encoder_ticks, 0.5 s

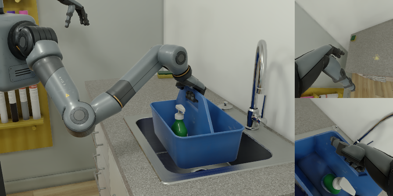R joints -9 41 34 114 45 -88 9, 429 -564 295, -4 9 -100, 94 -32 -6, 0, tips 95 68 74, 25 43 68, 6 40 63, -13 34 64. L joints 102 84 -74 109 -92 77 -130, 528 155 530, 0 0 -100, -100 0 0, 96, tips 17 13 122, 29 -106 123, 6 -107 125, -18 -107 121. Torso joints 738. Camera -531 -1178 716, 72 61 -32, 64 -77 -1
1945,2512,2435,3347,2565,1049,2155,0,95,68,74,25,43,68,6,40,63,-13,34,64,3211,3005,1203,3290,1004,2919,572,96,17,13,122,29,-106,123,6,-107,125,-18,-107,121,738

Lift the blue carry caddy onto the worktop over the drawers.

2009,2590,2474,3362,2622,939,2200,0,89,75,74,25,42,64,6,41,66,-13,35,58,3210,3009,1204,3294,1006,2917,572,96,17,13,122,29,-106,123,6,-107,125,-18,-107,121,738
